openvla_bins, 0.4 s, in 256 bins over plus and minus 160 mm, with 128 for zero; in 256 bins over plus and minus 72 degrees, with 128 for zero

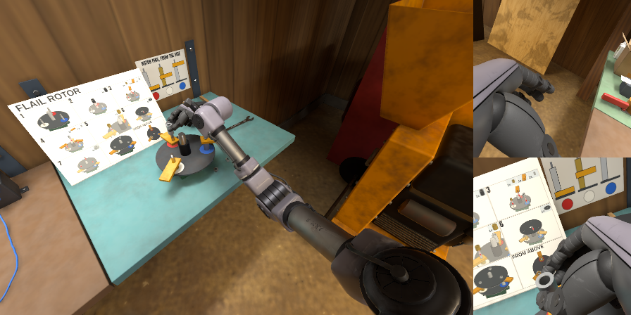R -244 -116 733, -77 56 29, -26 -70 66, 15, tips 15 31 124, 22 61 125, 5 61 125, -12 43 56, -28 40 51. L -563 428 42, -82 39 42, 3 -71 71, 96, tips 15 12 123, 26 -105 124, 5 -106 125, -16 -106 122, -40 -102 103. Base. Head -58 45. Camera 581, 0 -71 -71

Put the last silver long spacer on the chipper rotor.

128 139 139 128 128 128 0 128 128 128 128 128 128 128 128 128 128 128 128 128 128 128 128 128 128 128 128 128 255 128 128 128 128 128 128 128 128 128 128 128 128 128 128 128 128 128 128 128 128
